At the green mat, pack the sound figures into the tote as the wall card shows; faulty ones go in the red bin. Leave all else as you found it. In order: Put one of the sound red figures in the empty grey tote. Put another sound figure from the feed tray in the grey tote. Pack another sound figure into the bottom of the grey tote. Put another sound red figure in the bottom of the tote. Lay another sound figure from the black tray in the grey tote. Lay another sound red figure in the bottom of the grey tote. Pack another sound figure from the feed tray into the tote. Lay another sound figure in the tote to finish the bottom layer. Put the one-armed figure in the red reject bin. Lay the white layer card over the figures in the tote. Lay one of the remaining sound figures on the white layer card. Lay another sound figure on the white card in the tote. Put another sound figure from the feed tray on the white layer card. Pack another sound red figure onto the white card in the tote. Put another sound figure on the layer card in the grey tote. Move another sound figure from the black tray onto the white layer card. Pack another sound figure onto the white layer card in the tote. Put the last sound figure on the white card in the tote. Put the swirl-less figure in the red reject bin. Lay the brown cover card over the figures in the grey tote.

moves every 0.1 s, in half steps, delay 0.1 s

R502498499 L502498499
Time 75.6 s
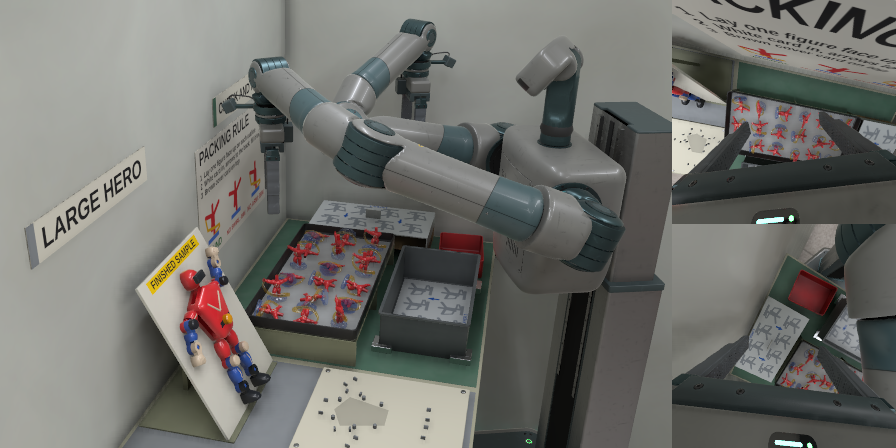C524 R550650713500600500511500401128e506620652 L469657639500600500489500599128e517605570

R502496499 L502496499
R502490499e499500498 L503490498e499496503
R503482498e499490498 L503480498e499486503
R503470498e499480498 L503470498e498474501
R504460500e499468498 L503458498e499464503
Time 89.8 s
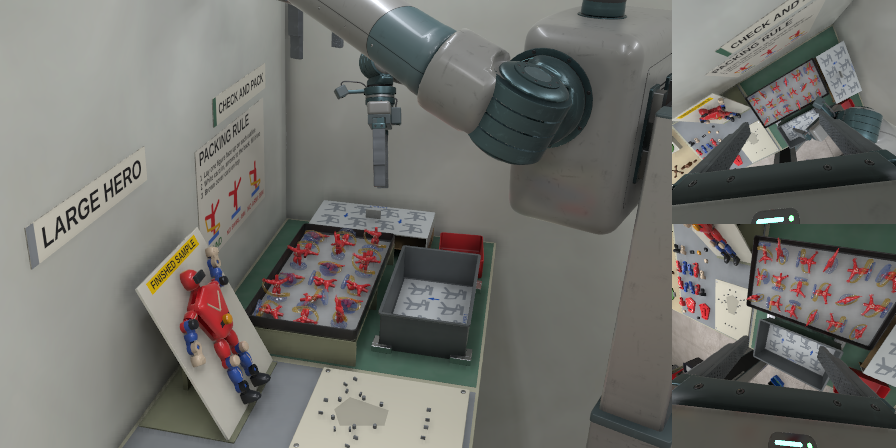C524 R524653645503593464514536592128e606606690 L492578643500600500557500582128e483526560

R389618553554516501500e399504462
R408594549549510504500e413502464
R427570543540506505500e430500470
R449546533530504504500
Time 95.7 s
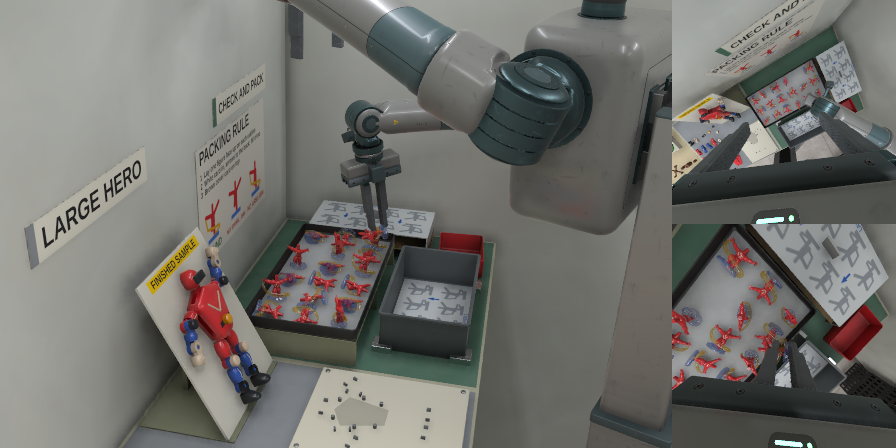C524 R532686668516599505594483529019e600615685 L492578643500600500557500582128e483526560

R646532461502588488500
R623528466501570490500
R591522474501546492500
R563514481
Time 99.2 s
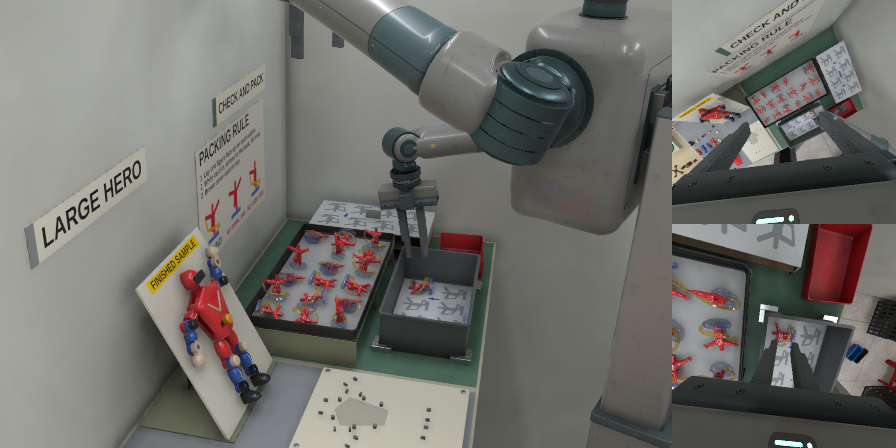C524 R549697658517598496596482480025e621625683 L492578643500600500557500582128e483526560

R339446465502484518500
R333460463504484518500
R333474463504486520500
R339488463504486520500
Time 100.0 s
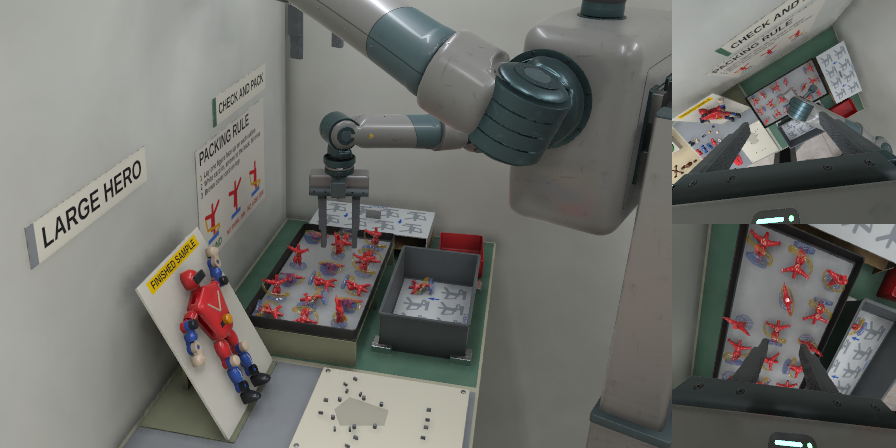C524 R504689649501600499600498494057e586624673 L492578643500600500557500582128e483526560

R485510495
hold
hold
hold
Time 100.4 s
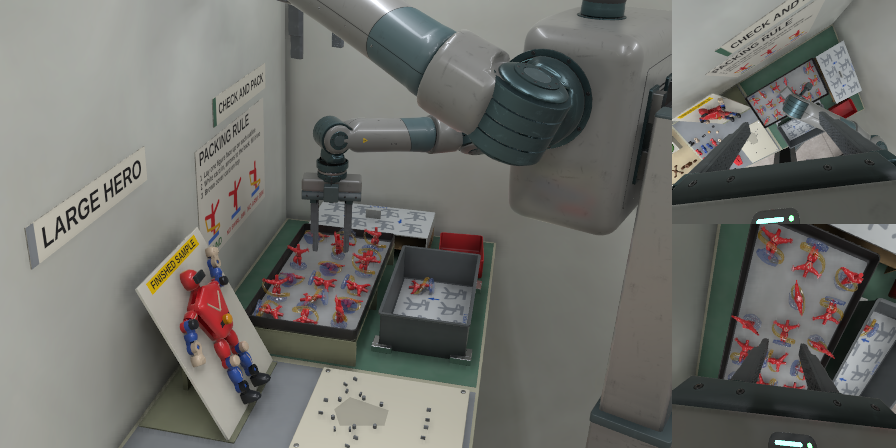C524 R501691649500600500600500495057e583625671 L492578643500600500557500582128e483526560

R501498498
hold
R501500498
R501510498
R501524498
R501544496
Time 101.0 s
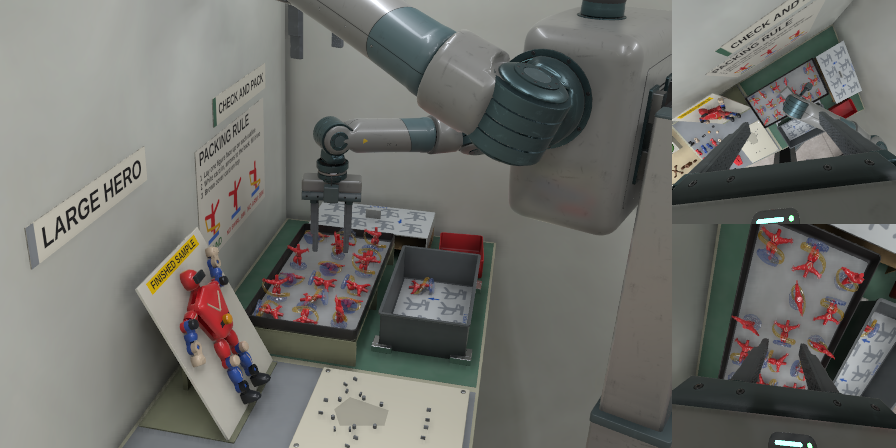C524 R501691649500600500600500495057e583625671 L492578643500600500557500582128e483526560

R501556496
R501558496
R501552496
R499538497
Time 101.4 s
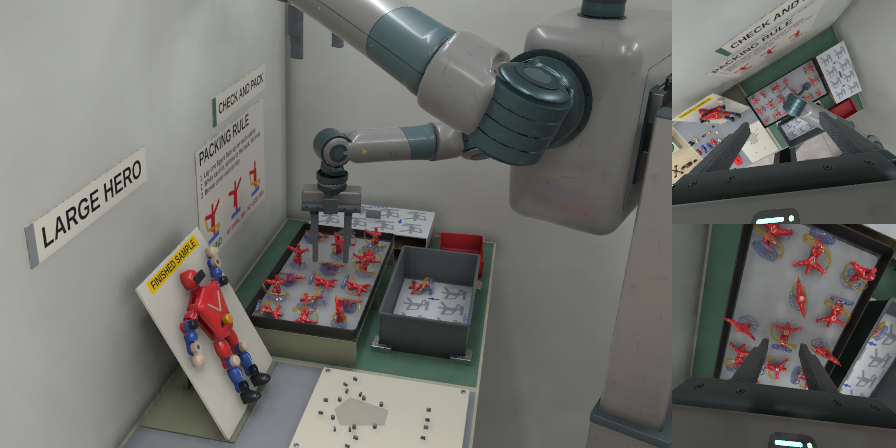C524 R501699649500600500600500495057e583628669 L492578643500600500557500582128e483526560

R499526497
hold
hold
hold
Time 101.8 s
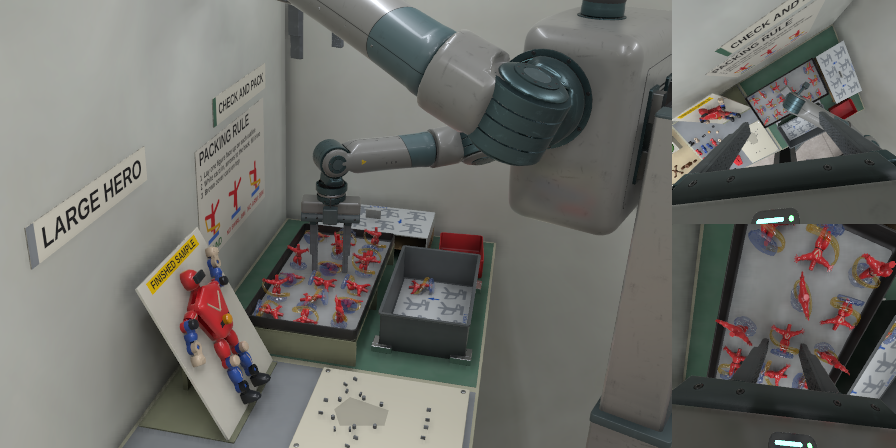C524 R500704649500600500600500495057e584630667 L492578643500600500557500582128e483526560

hold
R503498497500500500488
hold
hold
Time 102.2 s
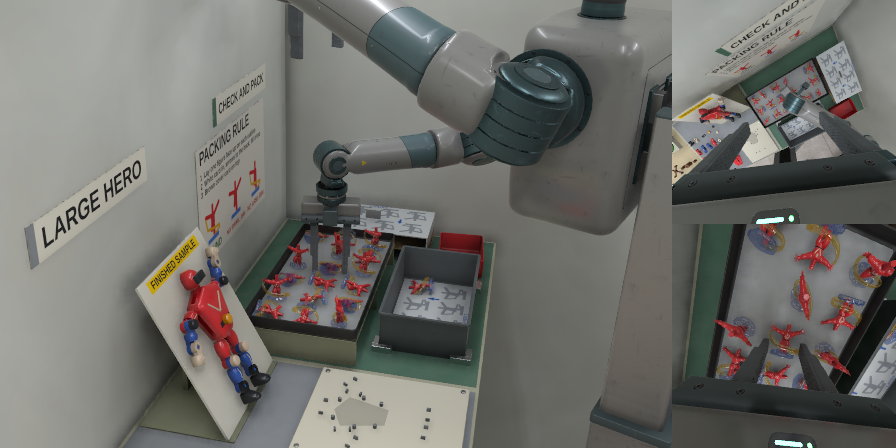C524 R501704649500600500600500495048e584630667 L492578643500600500557500582128e483526560

R501498498
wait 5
R499500497
hold
hold
hold
R501482498
R501460498
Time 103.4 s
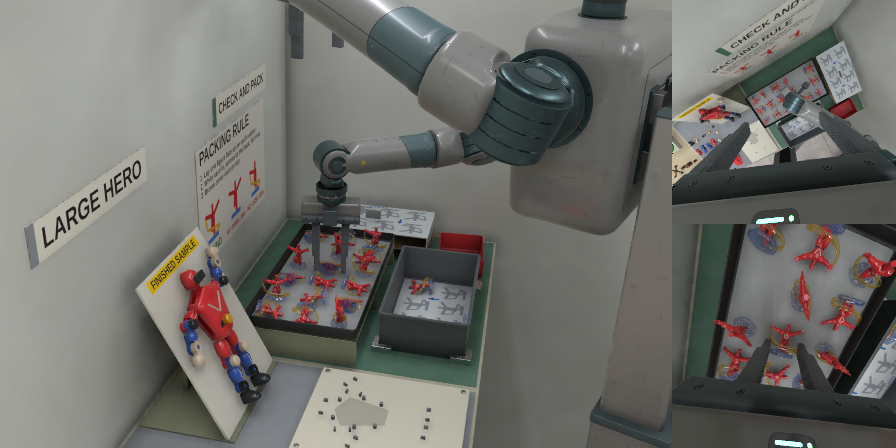C524 R501704649500600500600500495048e583630667 L492578643500600500557500582128e483526560

R503422499
R513396498500496500500
R549400500500478500500
R592424503501456498500
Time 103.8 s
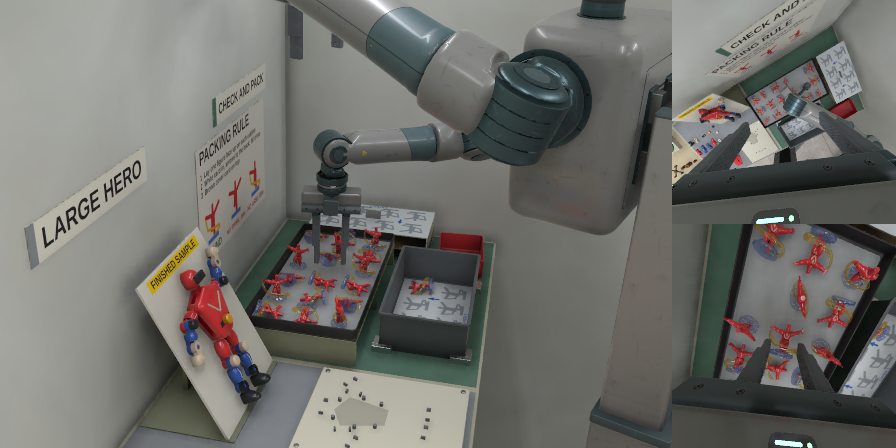C524 R501696649499600500600501495048e584627670 L492578643500600500557500582128e483526560

R635460505503430497500
R662486508503410497500
R677506507504398495500
R683518507502392494500
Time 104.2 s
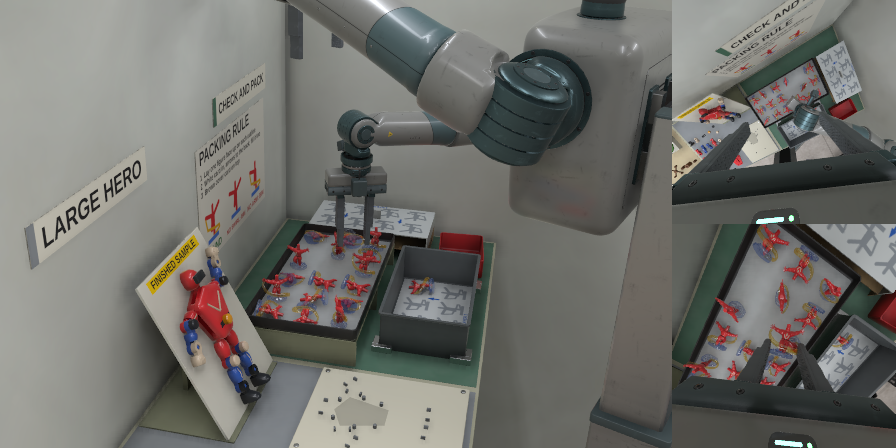C524 R516687650499600502597500524048e596622679 L492578643500600500557500582128e483526560

R684524505503388492500e645456553
R681528506503388492500e643450546
R681532506503388492500
R675532506503394492500
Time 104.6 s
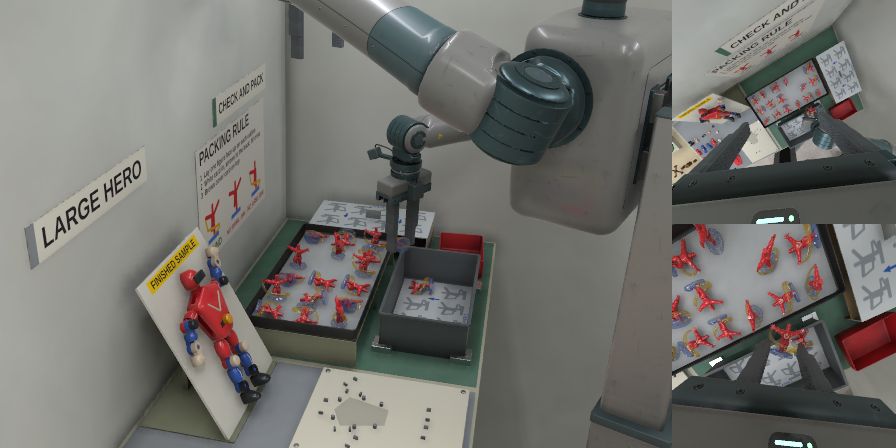C524 R544690651500600504569497572048e619617688 L492578643500600500557500582128e483526560

R659530505502408494500
R637526502500426494500
R601520500499452496500
R570512500501472496500
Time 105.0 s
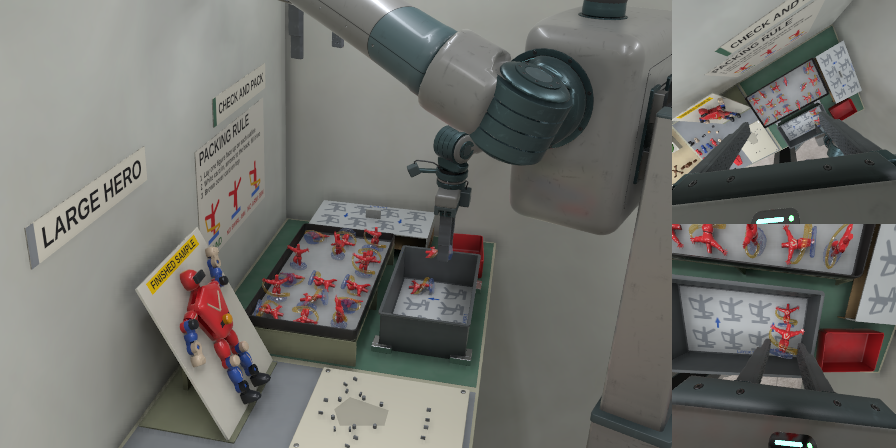C524 R568695653501600506524494597048e639609691 L492578643500600500557500582128e483526560

R539506498501488498500
R520502498
hold
hold
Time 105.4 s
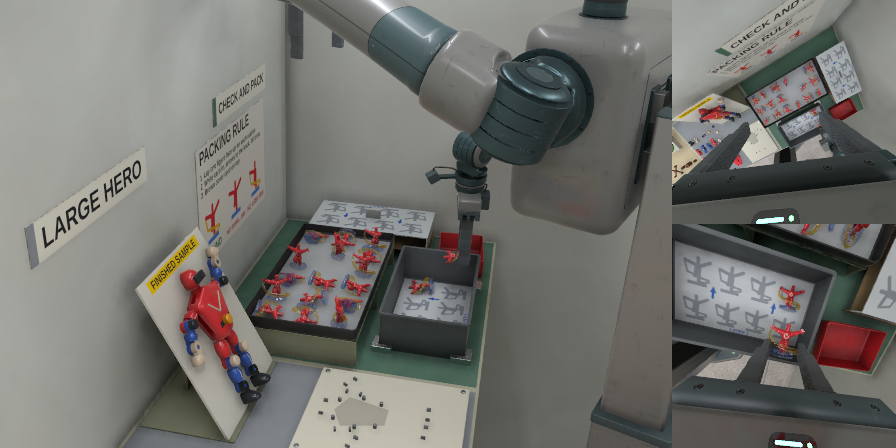C524 R577697653501600506512494599048e646607691 L492578643500600500557500582128e483527560

hold
hold
R501512498
R501528498
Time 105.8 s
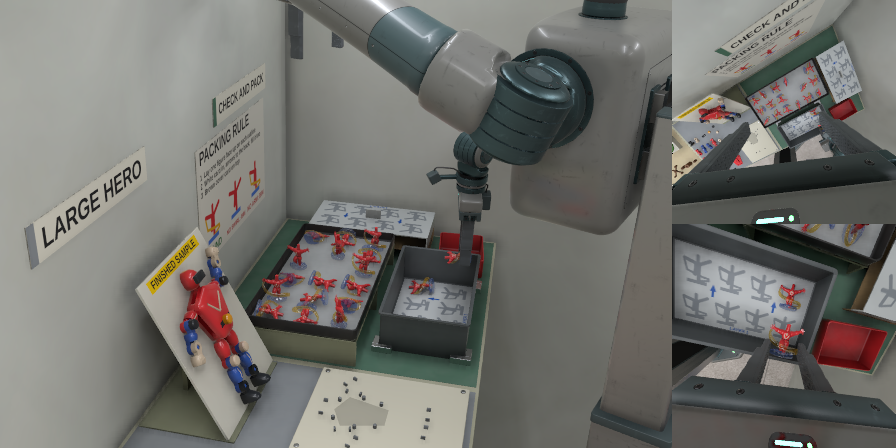C524 R577697653501600506512494599048e646607691 L492578643500600500557500582128e483526560

R501556498
R501576498
R499586497e486536485
R501584498e486534485
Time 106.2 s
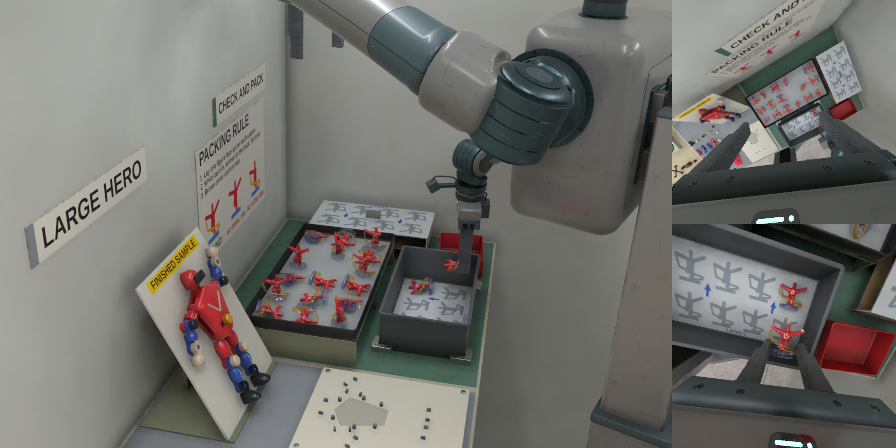C524 R577703653502600505512494599048e646610690 L492578643500600500557500582128e483526560

R501572498
R501558498
R501542498
R501526498
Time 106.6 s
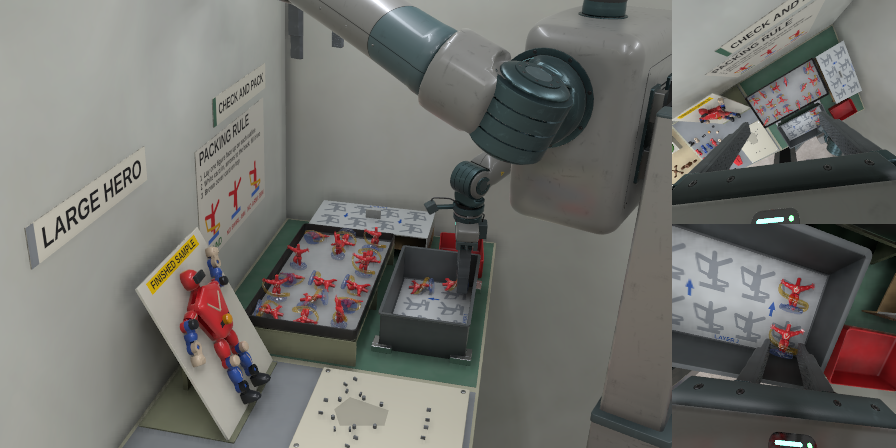C524 R578716653502600506512494599048e644615688 L492578643500600500557500582128e483526560

R501514496
R501506496500500500510
R501502498500500500506
hold
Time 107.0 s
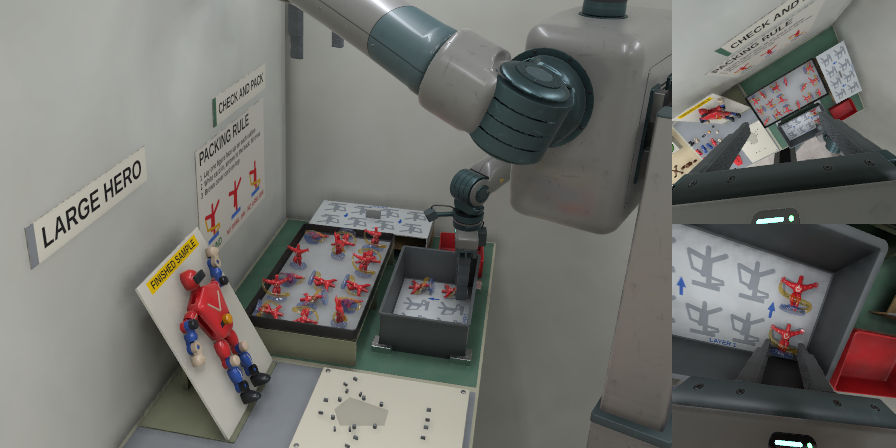C524 R577719653501600506512494599050e644616687 L492578643500600500557500582128e483526560

R501498498
hold
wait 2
R501484498
R499466497
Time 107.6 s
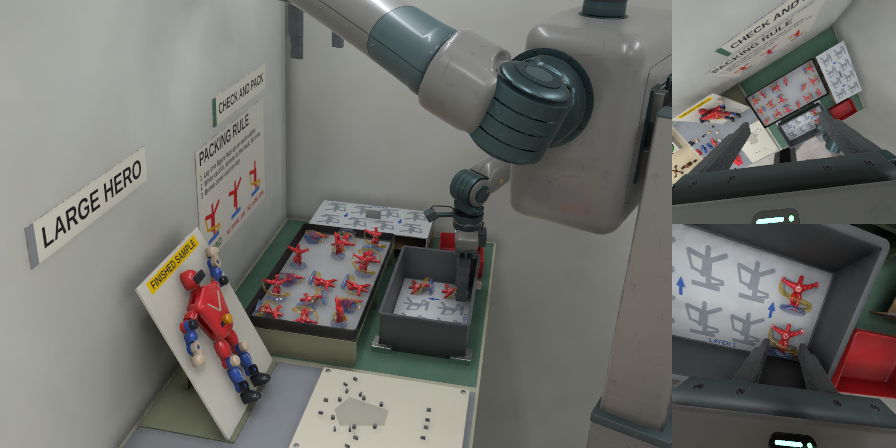C524 R577719653501600506512494599054e644616687 L492578643500600500557500582128e483526560

R489440501502500501500
R476418502
R443408512506502500500
R409408520511502499500e421486516
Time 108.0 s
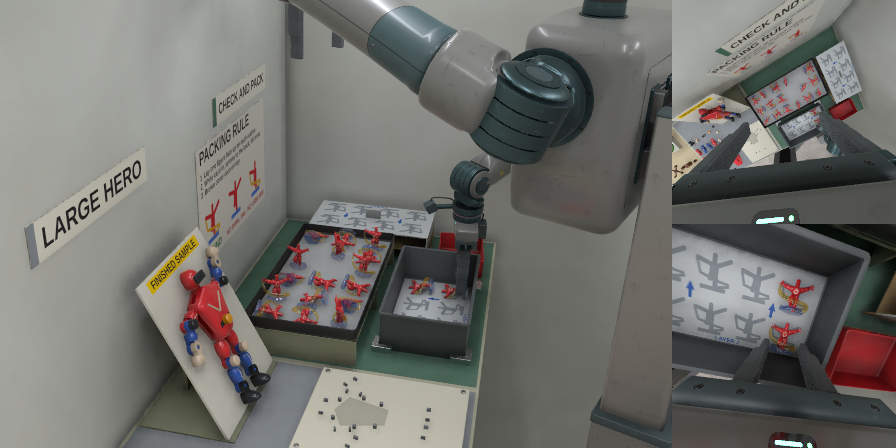C524 R576713653501600506512494599054e644614688 L492578643500600500557500582128e483526560

R381416527513504498500
R365424531516504497500
R356432532516504497500
R356438534516504497475
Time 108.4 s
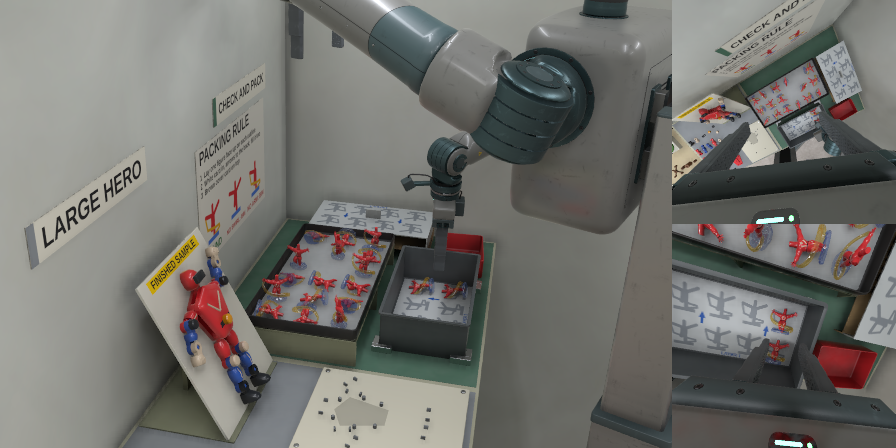C524 R561700657502599512514488598054e631612690 L492578643500600500557500582128e483526560

R356444534515502499500
R363450532515502499500
R377458526513502500500
R396466522511502499500
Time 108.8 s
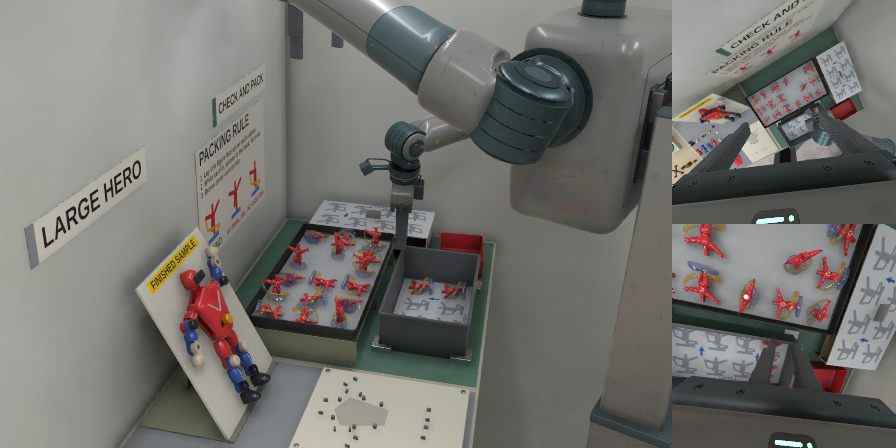C524 R539692663504598519515481597029e611613689 L492578643500600500557500582128e483526560

R423474516
R448482510
R471488505
hold
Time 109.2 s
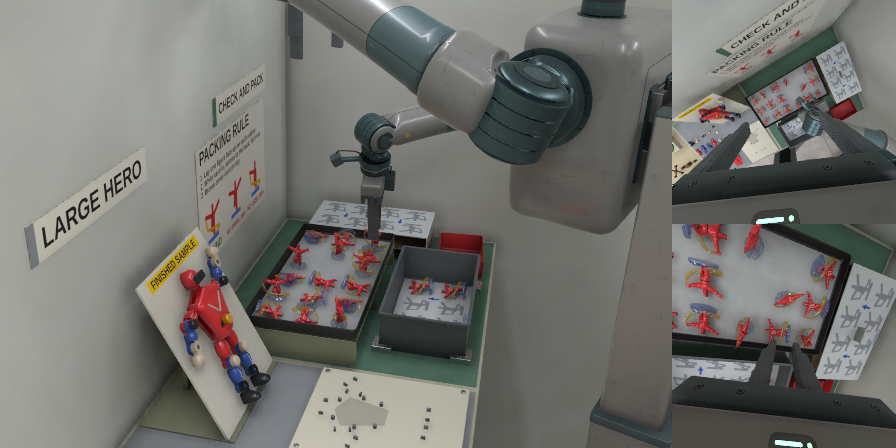C524 R525687666505597523516476596029e599612686 L492578643500600500557500582128e483526560

hold
hold
hold
R496508501
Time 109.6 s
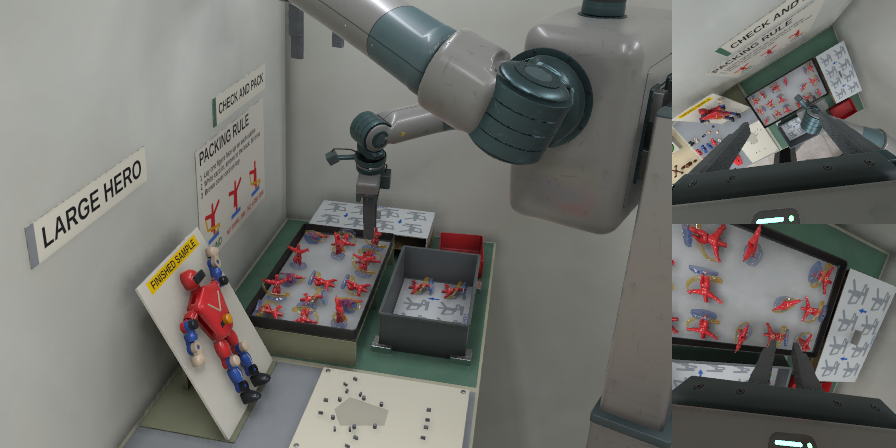C524 R524687667504597523516476596029e597611686 L492578643500600500557500582128e483526560

R492520504
R487534508
R484544511
R487552513
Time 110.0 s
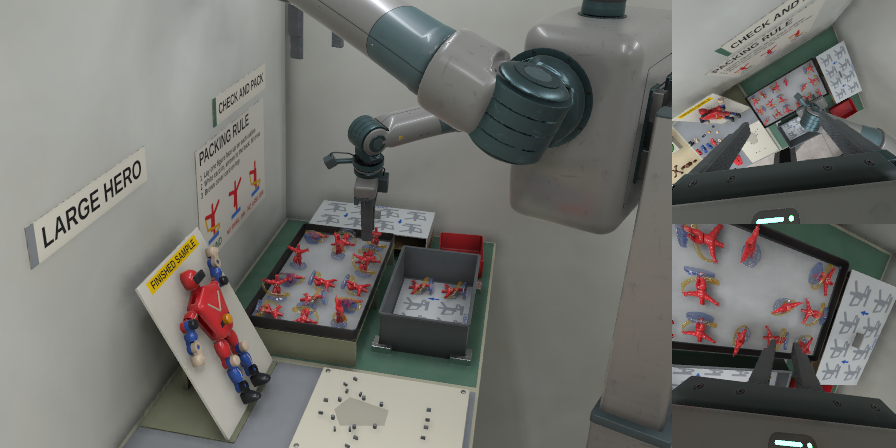C524 R522690668504597523516476596029e597612685 L492578643500600500557500582128e483526560

R494554513
R499546510
R502534507
R501520503
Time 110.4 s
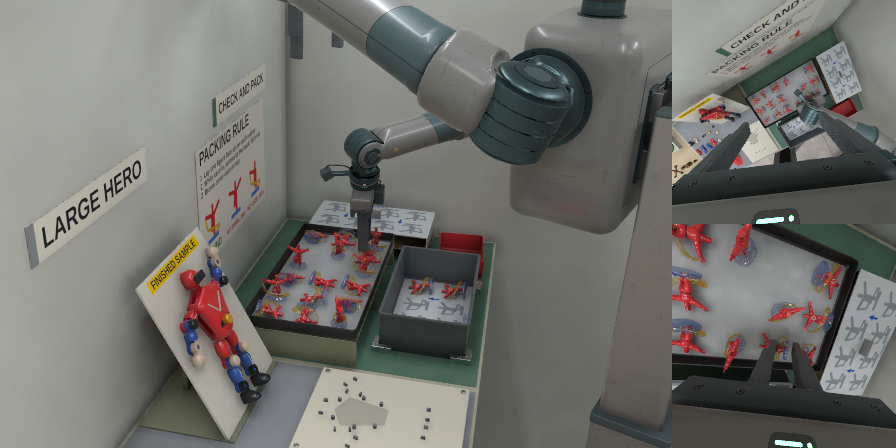C524 R521698670504597523516476596029e596615683 L492578643500600500557500582128e483526560

hold
hold
hold
R501498498502500501485
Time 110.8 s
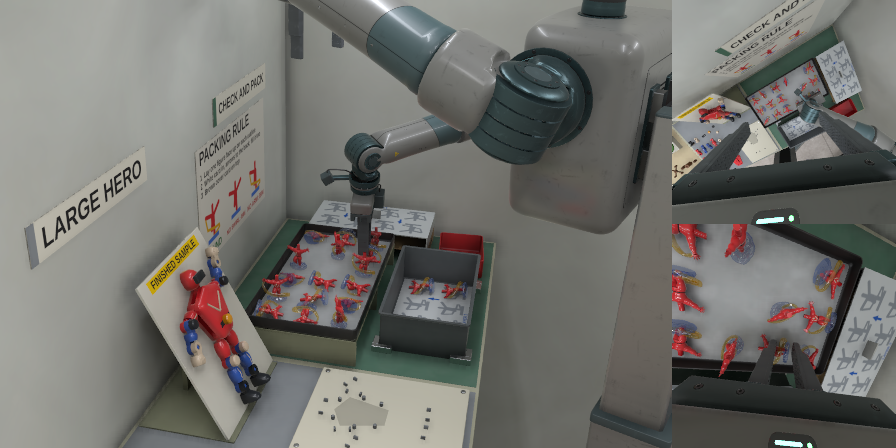C524 R521700670504597523516476596029e596616683 L492578643500600500557500582128e483526560

hold
hold
R501498498500500500500
hold
hold
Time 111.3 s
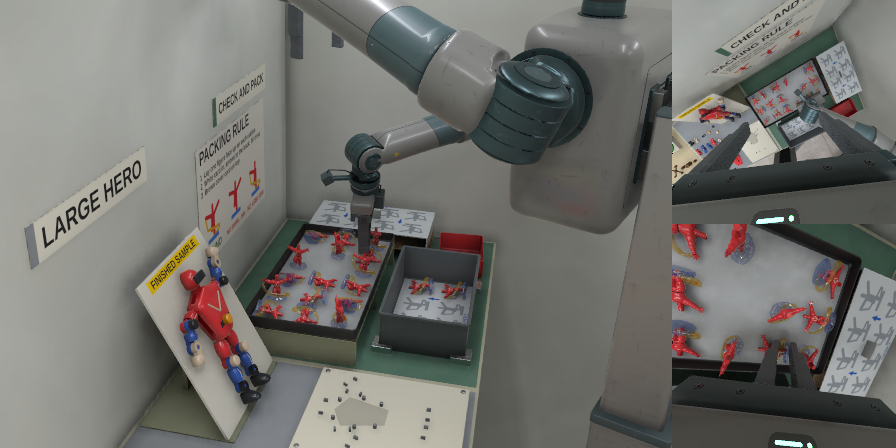C524 R521700670504597524516476596019e596616683 L492578643500600500557500582128e483526560

R501480496500502500500e496488507
R504462495499508502500
R515438486497532503500
R530426474492560506500
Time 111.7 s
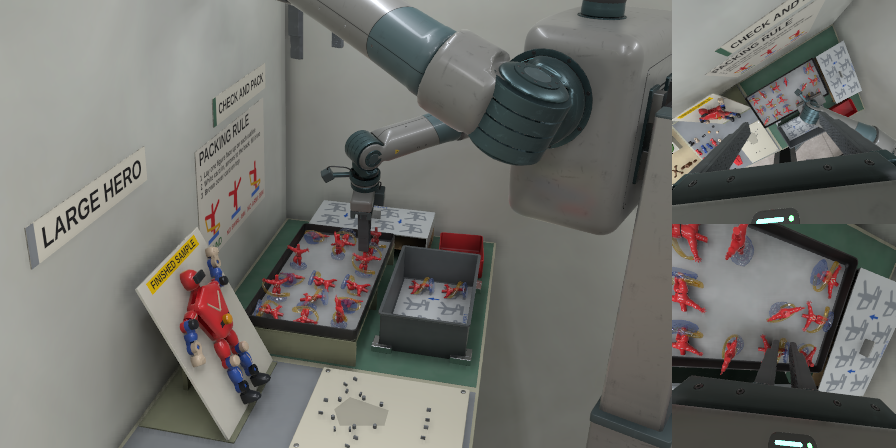C524 R521697670504597524518476595019e596615683 L492578643500600500557500582128e483526560

R548430459490586505500
R562444447490600505500
R574466438492608504500
R579484434494610500500
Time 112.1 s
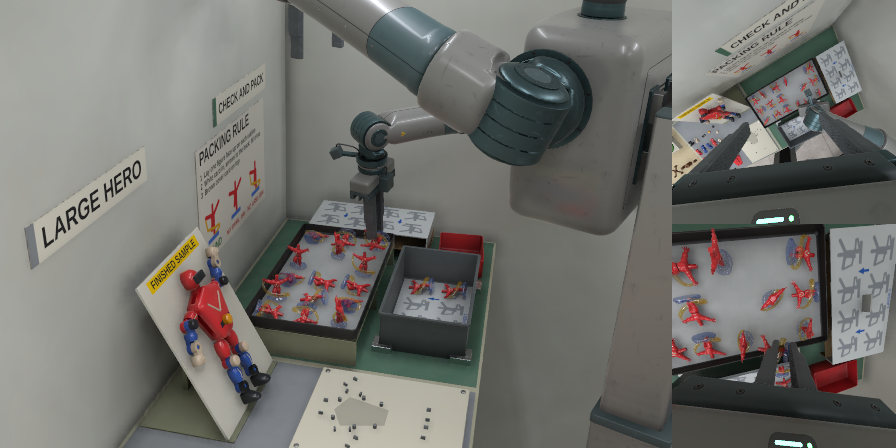C524 R528688665509598516557482580019e600615685 L492578643500600500557500582128e483526560

R582498431494612498500e537524496
R582506431496612494500e539518498
R582514433499612491500e539518496
R580520432499608489500e536512499
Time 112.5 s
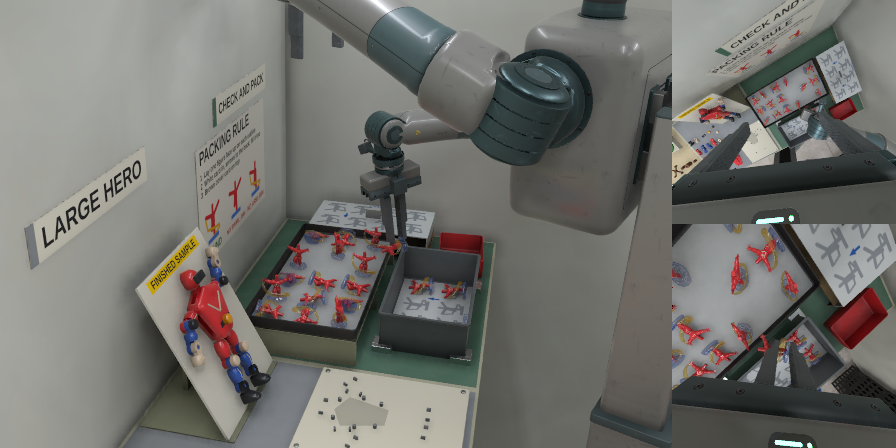C524 R540687655516599506592483536019e607619684 L492578643500600500557500582128e483526560

R574522438502596488500e532512498
R565520446502582488500
R551518456501558492500
R539514467502538494500
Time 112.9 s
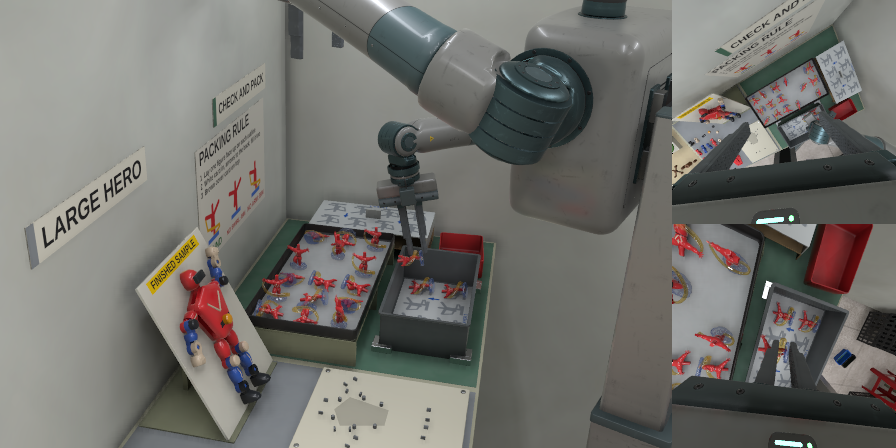C524 R551691646522598497597478488019e612621684 L492578643500600500557500582128e483526560

R524508479
R515504488501508498500
R506500494
hold
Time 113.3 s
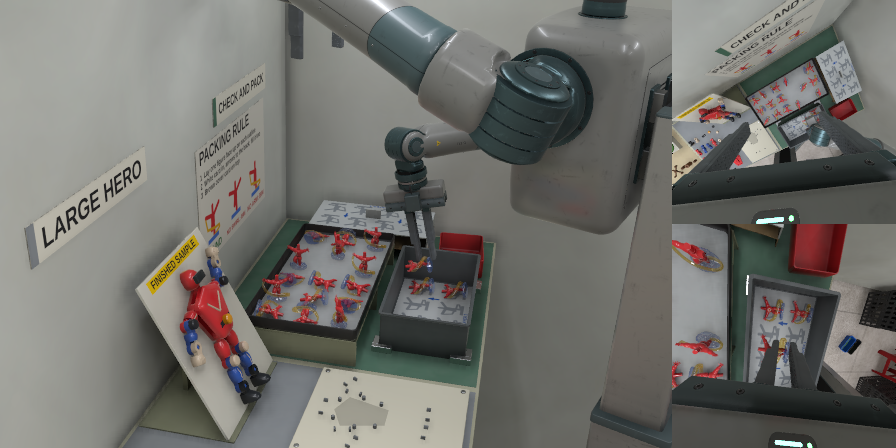C524 R555692643523597494594476477019e616623683 L492578643500600500557500582128e483526560

hold
R501512496
R501528496
R501556496
R501576498
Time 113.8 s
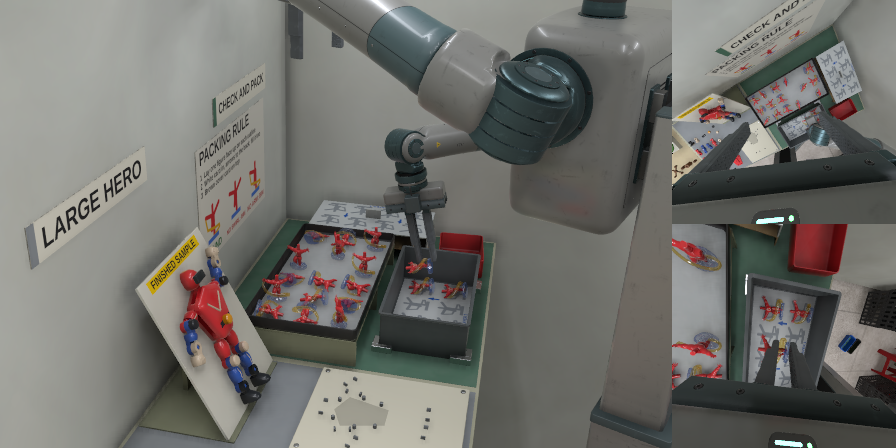C524 R555694643523597494594476477019e616624683 L492578643500600500557500582128e483526560

R501586498
R501584498
R499572497
R501558496
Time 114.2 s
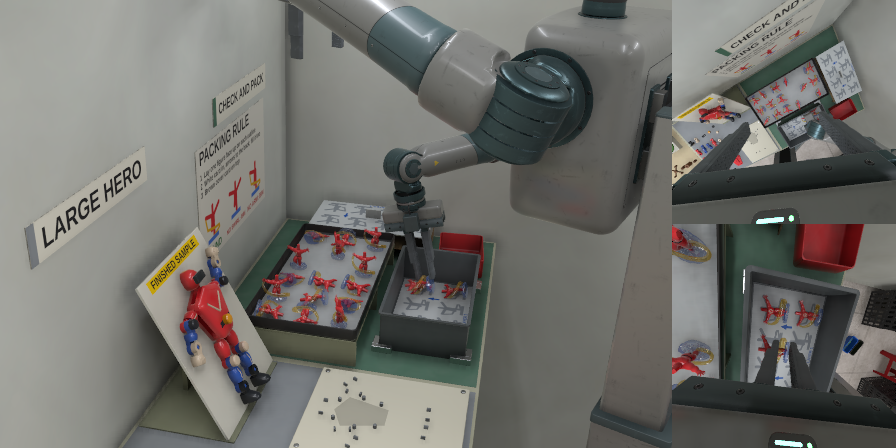C524 R555706643524597494594476477019e616628680 L492578643500600500557500582128e483526560

R501542498
R501528498
hold
R499506497500500500510
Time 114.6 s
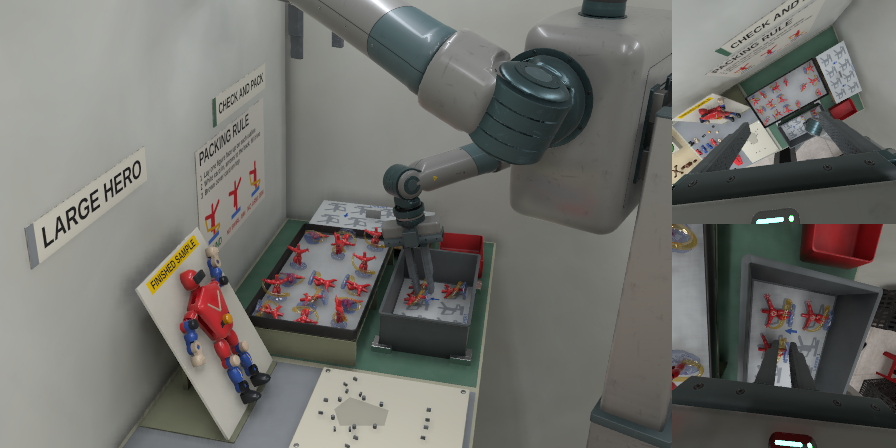C524 R555714643523597494594476477019e617631678 L492578643500600500557500582128e483526560

R499500496500500500506
hold
hold
R501498498
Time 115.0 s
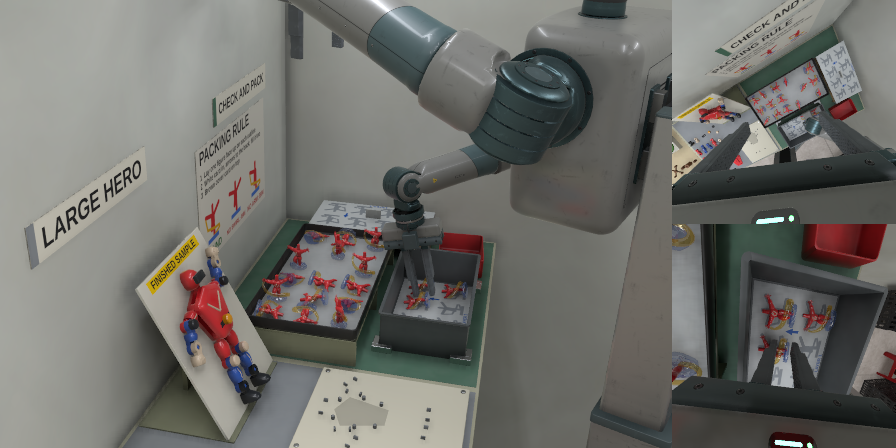C524 R555715643523597494594476477025e616632677 L492578643500600500557500582128e483526560

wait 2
R501480498
R497458497
R480424489
R460398480502498501500
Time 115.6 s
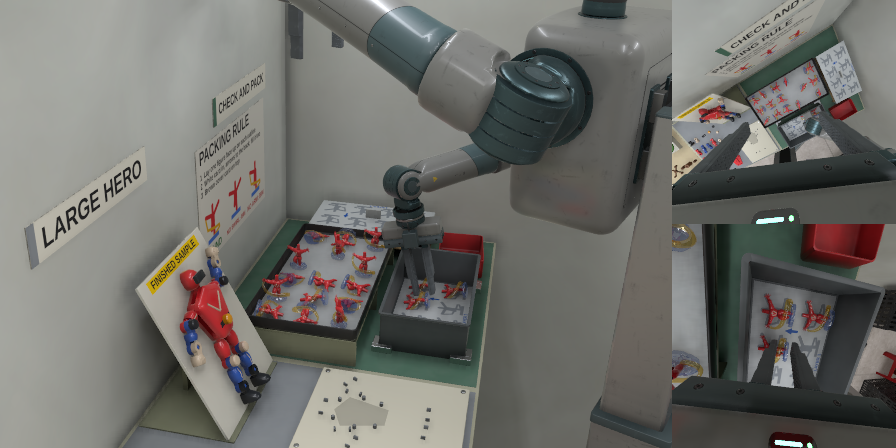C524 R555713643523597494594476477025e616631678 L492578643500600500557500582128e483526560

R424392464502496501500
R393400449500494500500e375476488
R367420438501492498500e343462479
R352436433501492498504e331460464
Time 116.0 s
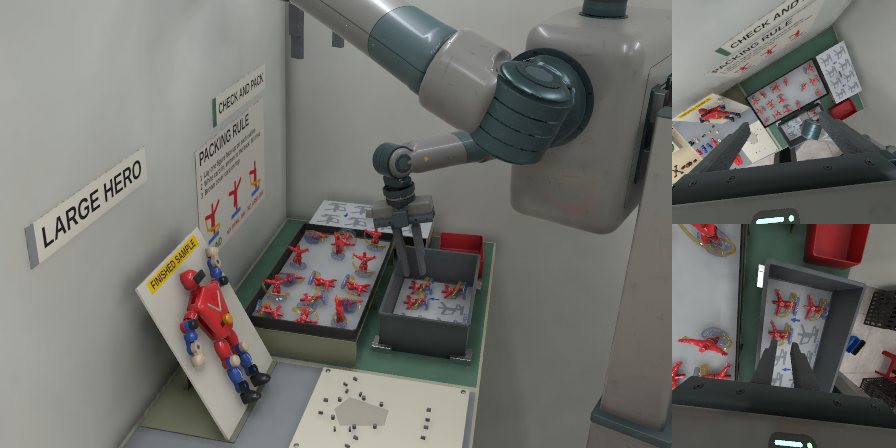C524 R546699639523597495595477478025e607628678 L492578643500600500557500582128e483526560

R344450431501492498500e323448455
R341460427500492500500e330448441
R341468427
R345474429501494503500
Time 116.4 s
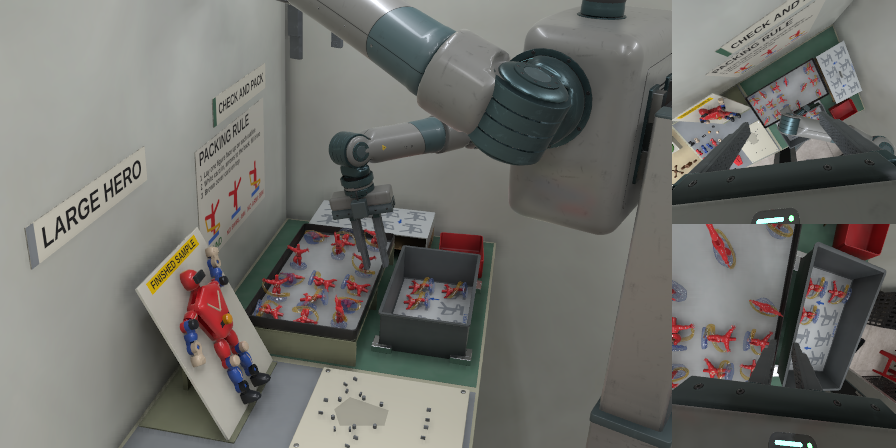C524 R523690629524597496595475482029e581621672 L492578643500600500557500582128e483526560

R359480436501494503500
R379486445501494503500
R410492459
R438496471
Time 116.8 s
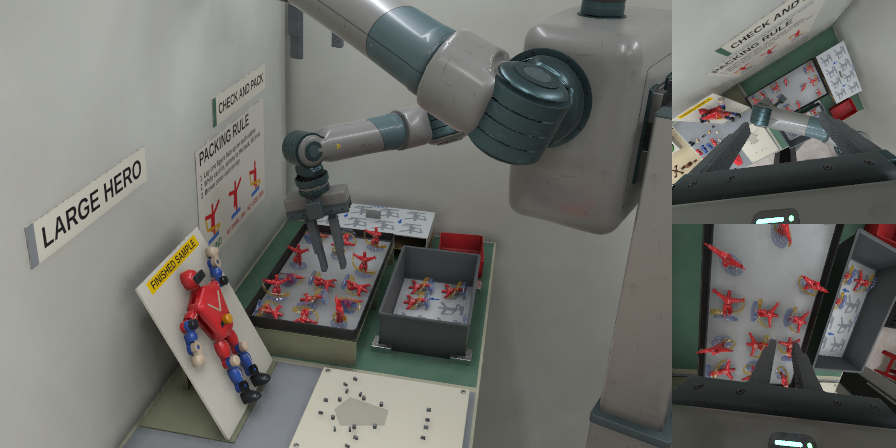C524 R500687619524597496596475485029e560616659 L492578643500600500557500582128e483526560

R466496482
R484498490
hold
hold
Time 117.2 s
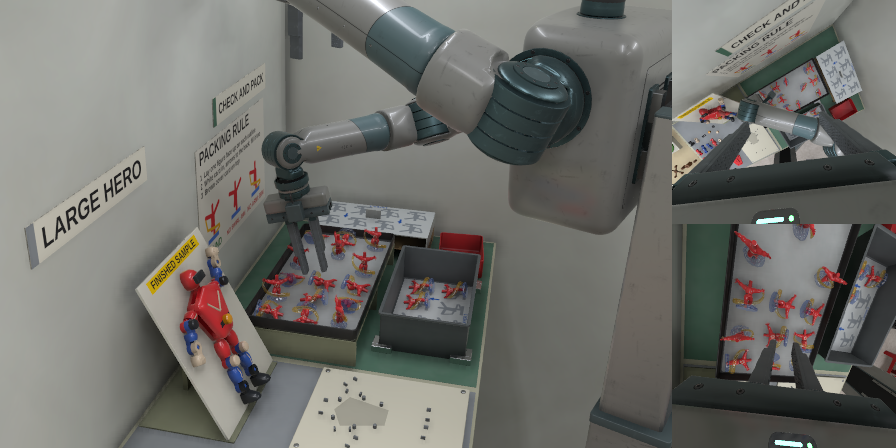C524 R492687616524597497596476486029e554614653 L492578643500600500557500582128e483526560

hold
R504508501
R508520507
R513534513
R518544516
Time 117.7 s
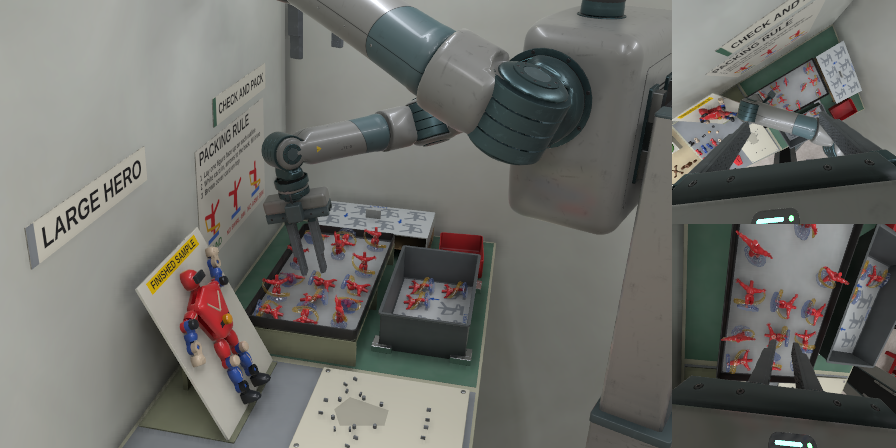C524 R492688616523597497596476486029e554615653 L492578643500600500557500582128e483526560

R519552513
R517556506
R515548501
R511536498
